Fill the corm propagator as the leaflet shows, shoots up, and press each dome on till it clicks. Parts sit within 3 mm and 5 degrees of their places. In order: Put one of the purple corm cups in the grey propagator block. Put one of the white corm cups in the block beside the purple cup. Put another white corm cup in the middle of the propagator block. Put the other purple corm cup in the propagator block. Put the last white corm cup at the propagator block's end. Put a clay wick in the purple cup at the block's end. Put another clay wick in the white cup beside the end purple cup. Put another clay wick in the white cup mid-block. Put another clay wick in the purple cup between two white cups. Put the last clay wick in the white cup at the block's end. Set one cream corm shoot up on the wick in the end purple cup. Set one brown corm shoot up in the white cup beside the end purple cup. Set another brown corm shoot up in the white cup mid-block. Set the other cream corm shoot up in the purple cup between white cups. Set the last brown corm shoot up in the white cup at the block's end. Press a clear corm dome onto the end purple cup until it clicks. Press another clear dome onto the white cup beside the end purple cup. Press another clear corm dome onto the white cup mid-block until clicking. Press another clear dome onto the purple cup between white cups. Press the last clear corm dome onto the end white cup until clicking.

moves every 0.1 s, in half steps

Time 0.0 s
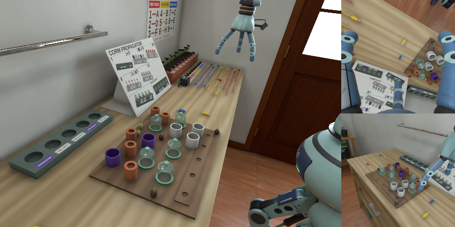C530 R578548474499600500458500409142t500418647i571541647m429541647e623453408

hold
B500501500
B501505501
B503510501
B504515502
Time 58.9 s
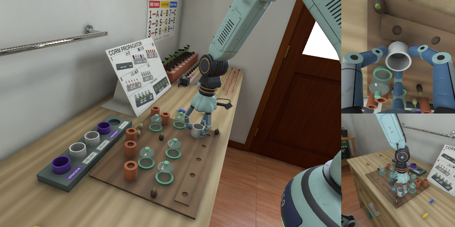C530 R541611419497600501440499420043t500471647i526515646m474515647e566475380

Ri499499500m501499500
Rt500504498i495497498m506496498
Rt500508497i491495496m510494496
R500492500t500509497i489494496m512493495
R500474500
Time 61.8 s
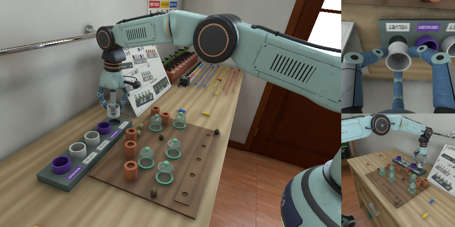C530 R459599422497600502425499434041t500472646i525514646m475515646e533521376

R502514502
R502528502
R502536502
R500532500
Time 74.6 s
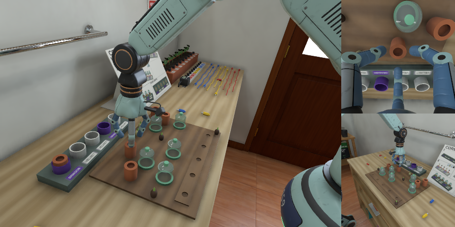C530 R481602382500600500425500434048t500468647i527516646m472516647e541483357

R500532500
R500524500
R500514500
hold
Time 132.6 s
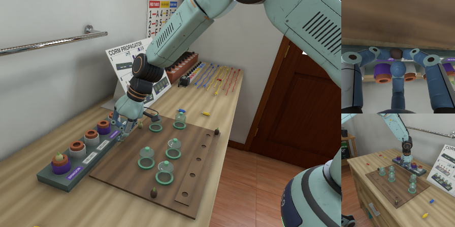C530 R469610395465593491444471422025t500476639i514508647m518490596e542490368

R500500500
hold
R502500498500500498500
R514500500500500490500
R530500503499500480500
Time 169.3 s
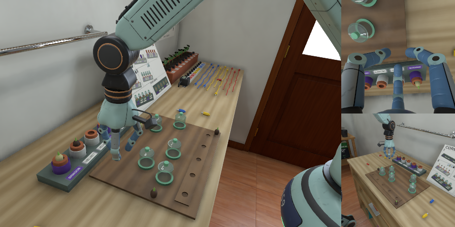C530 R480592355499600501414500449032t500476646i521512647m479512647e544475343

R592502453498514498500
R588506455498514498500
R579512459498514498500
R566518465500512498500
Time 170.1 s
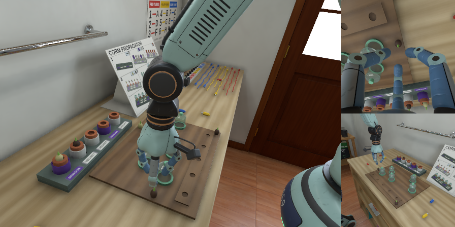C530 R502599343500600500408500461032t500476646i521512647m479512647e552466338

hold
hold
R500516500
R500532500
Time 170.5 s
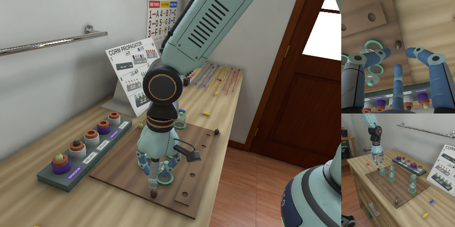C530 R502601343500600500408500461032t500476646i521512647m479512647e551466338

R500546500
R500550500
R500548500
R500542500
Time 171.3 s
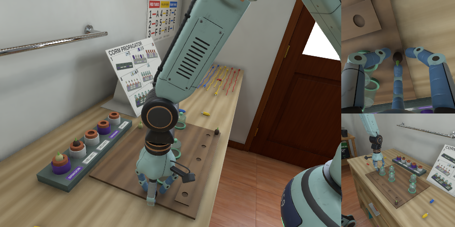C530 R502615343500600500408500461032t500476646i521512647m479512647e542476339

hold
Rt500505500i495497500m504497500
hold
Rt500505500i495497499m504497500
Rt500505500i495497499m505498500
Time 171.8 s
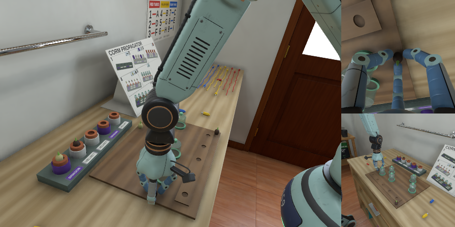C530 R502615343500600500408500461021t500482646i516509647m483509647e542476339

Rt500505500i495497500m505498500
Rt500505500m505498500
Rt500501500i499499500m501499500
Rt500503498i495497497m505497497
Rt500507496i491495494m509494494
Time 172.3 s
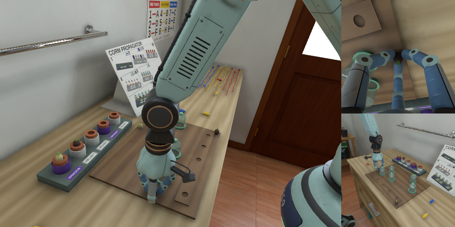C530 R502615343500600500408500461016t500484647i513508647m486508647e542476339

Rt500509495i489494493m512493493
Rt500508496m511494494
Ri490495495
R500498500
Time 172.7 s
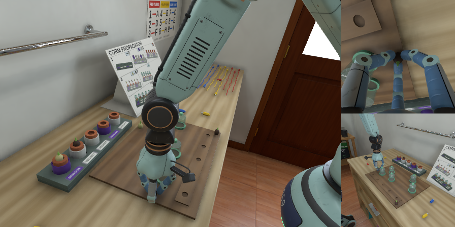C530 R502615343500600500408500461014t500485646i512507646m486508646e542476339

R500482500
R500462500
R500438500
R498422502500498500500
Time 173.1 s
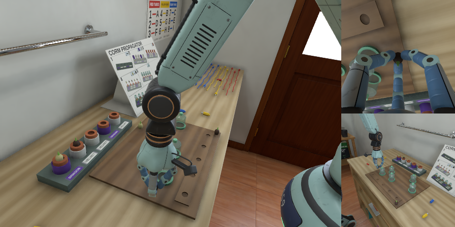C530 R502608343500600500408500461014t500485646i512507646m486508646e547471338

R486426512500494500500
R472442524498492500500
R449460545498490500500
R428472562500488500500
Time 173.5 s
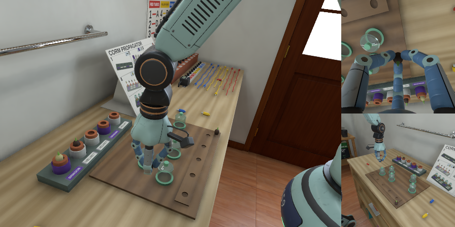C530 R496594348499600500410499456014t500485646i512507646m486508646e552466340

R421486569500488498500
R417494570500488500500
R419500571502488500500
R419502571502488500500
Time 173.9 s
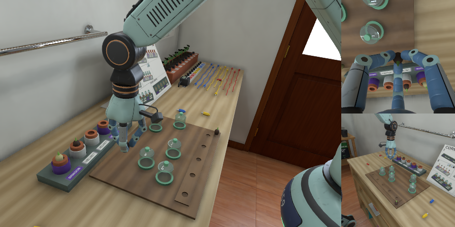C530 R479592363501600500415500448014t500485646i512507646m486508646e544475346

R414502572502488502500
R417502570500488502500
R419502571500488502500
R421506569502488502500
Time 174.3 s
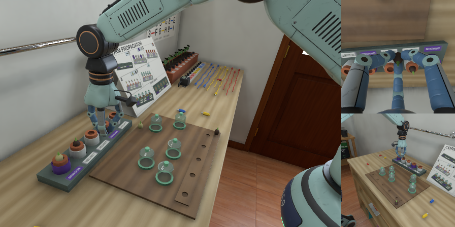C530 R461592379501600499420500440014t500485646i512507646m486508646e534492354

R428508560502488502500
R442512548502490502500
R461518531502494502500
R481522515
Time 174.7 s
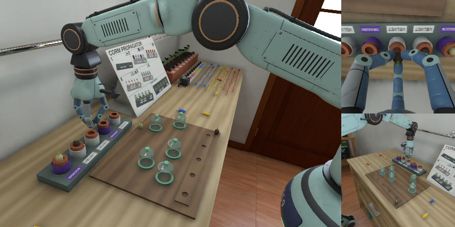C530 R449595389501600500425500434014t500485646i512507646m486508646e527512359

R493512507
hold
R498500500
hold
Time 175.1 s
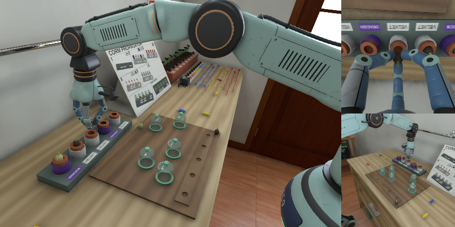C530 R448597390500600500425500434014t500485646i512507646m486508646e526514360

R500502500
R502510500
R502518498
R500522498
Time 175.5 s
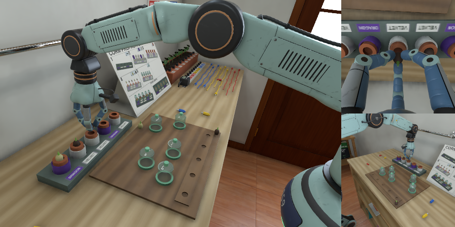C530 R448599390500600500425500434014t500485646i512507646m486508646e526515360

R500522498
R500518500
R500514500
hold
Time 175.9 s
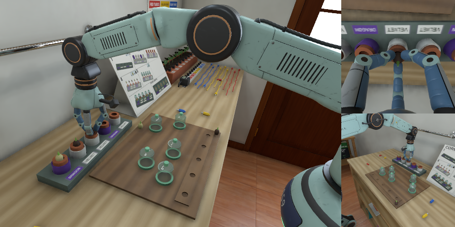C530 R448603390500600500425500434014t500485646i512507646m486508646e526517360

hold
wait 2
Rt500505498i494496497m507496497
Rt500501499i498499499m502499499
Rt500498500i501501500m499501500
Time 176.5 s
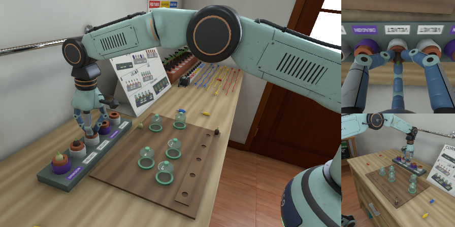C530 R448603390500600500425500434015t500484646i513507646m486508647e526517360

Rt500497500i503502500m497502500
Rt500494500i506504500m494503500
Rt500494500i506504500m494504500
Rm496502500
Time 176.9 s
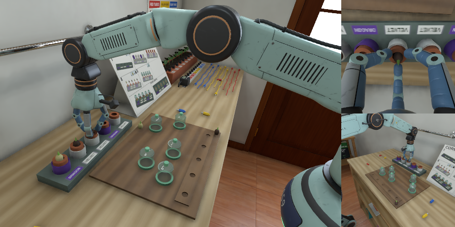C530 R448603390500600500425500434028t500478646i519511646m480511646e526517360

hold
R500496500
R502480502
R507464507
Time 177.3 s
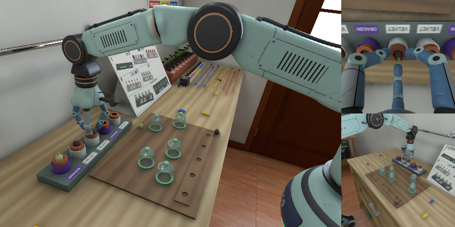C530 R448600390500600500425500434030t500477646i520512646m480512646e526516360

R523458520500498500500
R541460537500496500500
R561472554498492500500
R575482568498488500500
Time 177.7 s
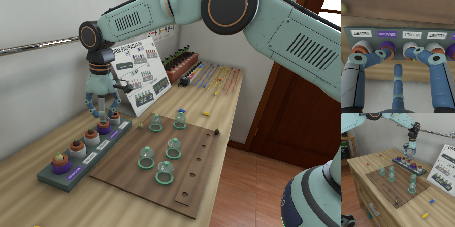C530 R458593399499600500428499431030t500477646i520512646m480512646e531504363

R580492573500486498500
R578498570500486498500
R577504568500486500500
R575508566500486500500
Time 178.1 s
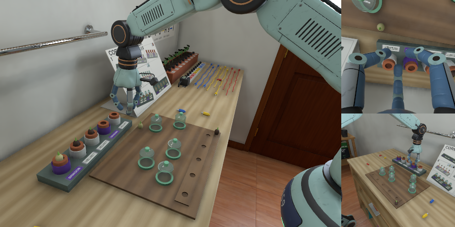C530 R475593415499600500435499424030t500477646i520512646m480512646e540494371

R564514556500488498500
R544522541500490498500
R523526522
R509524507
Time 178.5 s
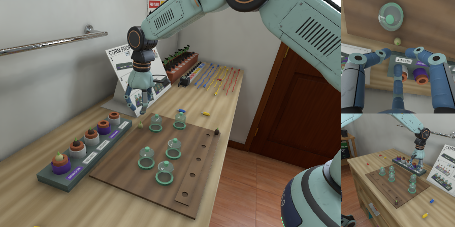C530 R484597422500600500440500420030t500477646i520512646m480512646e544493376

R502514502
R500504500
R500500500
hold
R500504500
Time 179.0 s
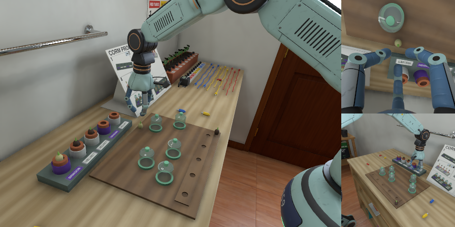C530 R484599422500600500440500420030t500477646i520512646m480512646e544494376

R502518498
R502534498
R502546498
R502552498
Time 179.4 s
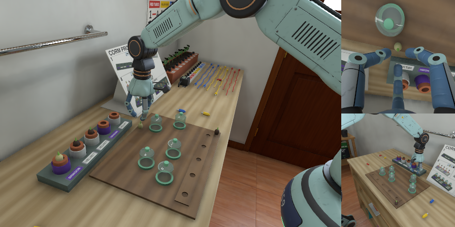C530 R484605422500600500440500420030t500477646i520512646m480512646e543497377

R500548500
R500538500
R500528500
R500520500
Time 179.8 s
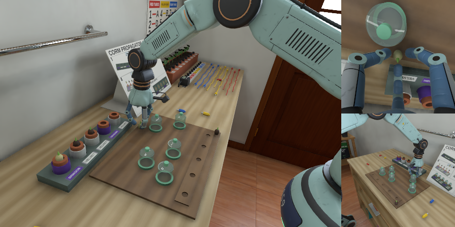C530 R484614422500600500440500420030t500477646i520512646m480512646e541502378

R500510500
hold
hold
Rt500504500i496498500m504498500
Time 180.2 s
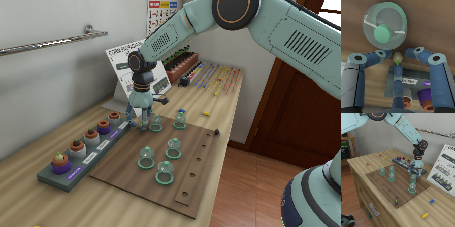C530 R484615422500600500440500420030t500477646i520512646m480512646e541503378

hold
Rt500504500i496498500m504498500
Rt500504500i496497500m504498500
Rt500504500i496497500m504498500
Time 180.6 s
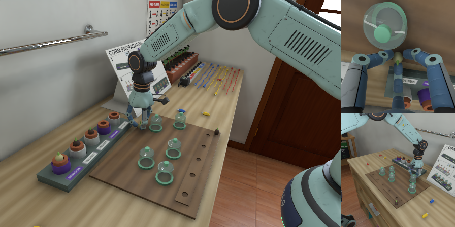C530 R484615422500600500440500420019t500483646i515509646m484509647e541503378

Rt500504500i496497500m504498500
Rt500504500i496498500m504497500
Rt500501500i498499499m503498499
Rt500504498i494496496m507496496
Rt500507496i490494494m511494494
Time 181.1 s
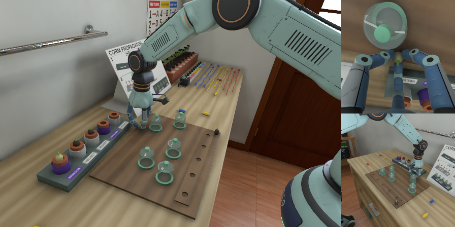C530 R484615422500600500440500420015t500484647i513508647m486508647e541503378

Rt500508496i489494494m511494494
Ri490495495m510494494
R500494500
R500480500
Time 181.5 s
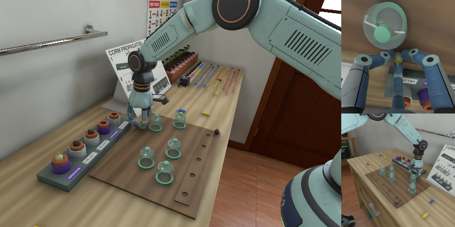C530 R484614422500600500440500420014t500485646i513507646m487508646e541503378

R500460500
R500436500
R496422497
R483430491500506500500
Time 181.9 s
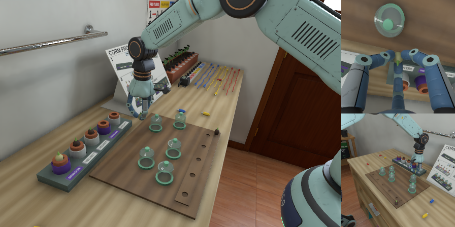C530 R484602422500600500440500420014t500485646i513507646m487508646e543496376

R462444482500510500500
R438464470500514500500
R419478459500516500500
R410492454500514500500
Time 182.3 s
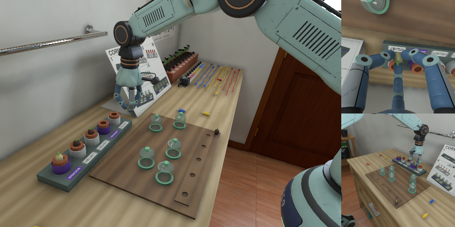C530 R472593416500600500432500427014t500485646i513507646m487508646e539498372

R412500454500514500500
R423508462500514500500
R440512471500512500500
R464518482
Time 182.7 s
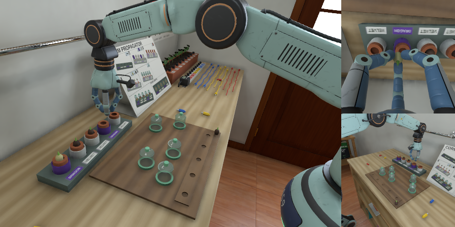C530 R455594408501600500425501434014t500485646i513507646m487508646e530514368

R483518489
R494512497
R498502500500500502500
hold
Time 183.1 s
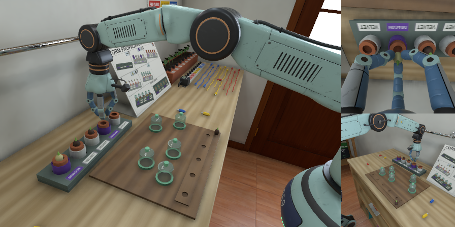C530 R453596406500600500425500434014t500485646i513507646m487508646e529518368

hold
R500512502
R502520502
R502524500
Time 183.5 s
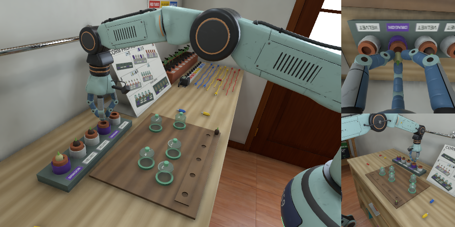C530 R453599406500600500425500434014t500485646i513507646m487508646e529518368

R502520500
R500518500
R500512500
R500506500t500508496m509494495
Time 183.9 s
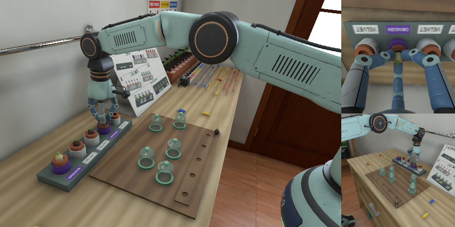C530 R453602406500600500425500434014t500485646i513507646m487508646e529520368

R500502500
hold
hold
Rt500506497i493496496m507495496
Rt500502499i497499499m502498499
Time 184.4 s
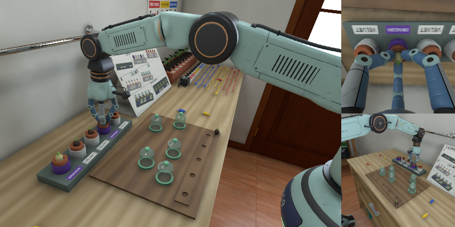C530 R453603406500600500425500434014t500485646i513507646m487508646e529520368

Rt500499500i501501500m499501500
Rt500497500i503502500m498502500
Rt500495500i505502500m496502500
Rt500493500i507503500m494503500
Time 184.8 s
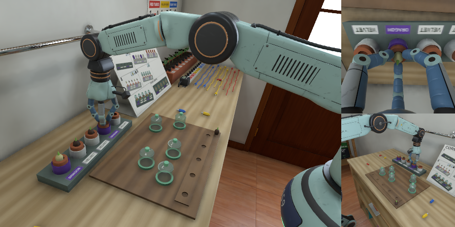C530 R453602406500600500425500434020t500482646i515509646m484509646e529520368

Ri505503500m495502500
hold
R500496500m499501500
R500482500
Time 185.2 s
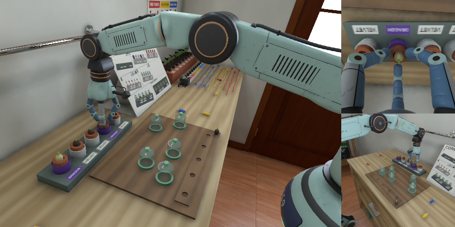C530 R453602406500600500425500434031t500477646i520512646m480511646e529520368

R506466501
R528458504
R553458508
R581468512
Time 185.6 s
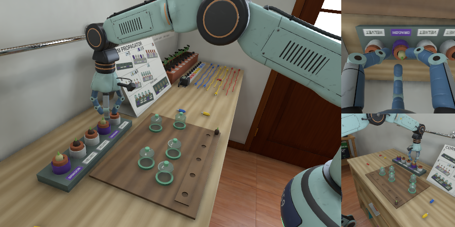C530 R459594407500600500425500434031t500477646i520512646m480512647e533507368

R599480517
R610490519500500500500
R609496516
R609498516
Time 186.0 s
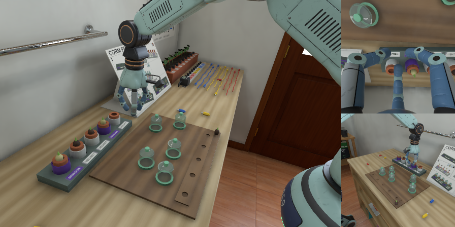C530 R481592411499600500425499434031t500477646i520512646m480512647e545486369

R609500516
R611500517
R609500516500500500500
R607498516
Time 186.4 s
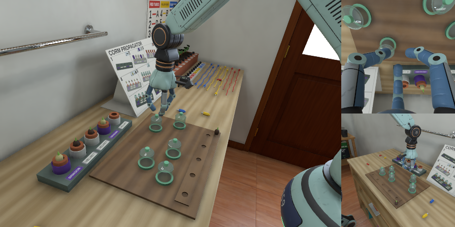C530 R505592414498600501425499434031t500477646i520512646m480512647e556475370

R608498518
R610500519
R608500518
R609500516
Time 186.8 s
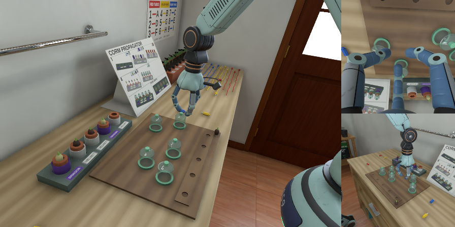C530 R529592418498600501425499434031t500477646i520512646m480512647e568467371

R609500516
R606504518502500500500
R603508518
R589514513
